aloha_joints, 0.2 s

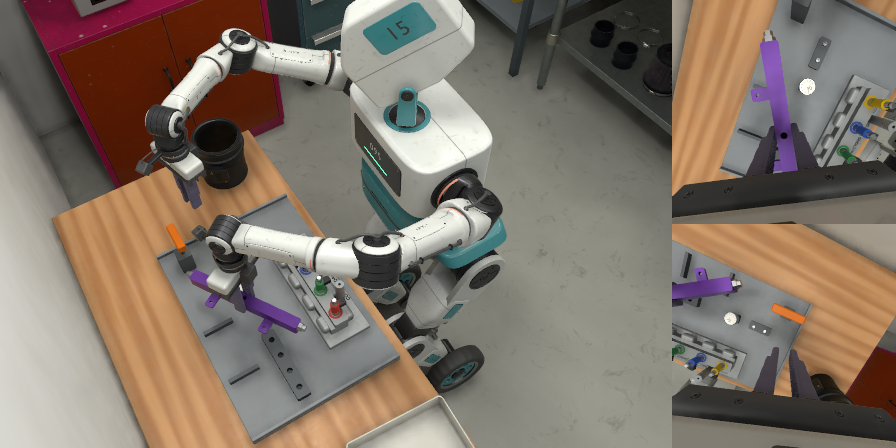R joints 113 26 -98 69 -72 99 -155, 545 -173 219, 0 0 -100, 30 -95 0, 19. L joints 115 16 -115 72 -62 82 -8, 539 96 148, 1 0 -100, -83 -55 -1, 26. Torso joints 279. Base. Camera 652 873 1464, -24 -53 -81, -88 47 -5
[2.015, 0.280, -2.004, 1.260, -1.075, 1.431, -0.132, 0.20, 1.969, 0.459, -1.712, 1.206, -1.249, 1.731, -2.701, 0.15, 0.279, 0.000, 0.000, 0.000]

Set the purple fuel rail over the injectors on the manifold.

[2.093, 0.320, -2.038, 1.438, -1.032, 1.388, 0.120, 0.12, 1.971, 0.459, -1.711, 1.207, -1.249, 1.732, -2.701, 0.15, 0.278, 0.000, 0.000, 0.000]
